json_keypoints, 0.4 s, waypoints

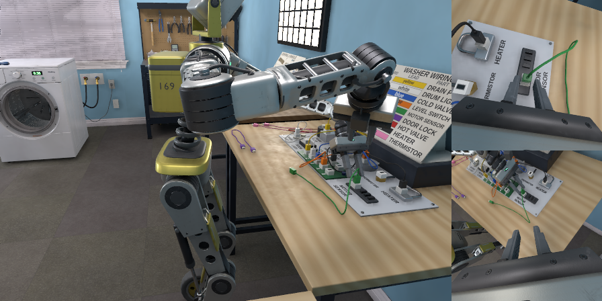R 414 -317 273, 24 53 -81, 88 -48 -5, 28. L 521 -69 56, 13 -60 -79, -98 -22 0, 28. Base. Camera 133 -990 515, -3 92 -39, 100 3 0
{"right": {"points": [385.3, -380.3, 370.7, 393.2, -305.4, 274.3, 435.3, -328.4, 271.8]}, "left": {"points": [505.5, 3.1, 150.4, 497.9, -74.5, 56.0, 544.8, -64.1, 55.9]}, "base": [0.0, 0.0, 0.000]}

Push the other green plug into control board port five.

{"right": {"points": [391.2, -331.9, 354.8, 392.3, -246.3, 267.4, 418.4, -280.9, 247.0]}, "left": {"points": [510.4, -10.3, 225.6, 494.4, -52.6, 111.9, 541.2, -42.2, 111.5]}, "base": [0.1, -0.1, 0.000]}
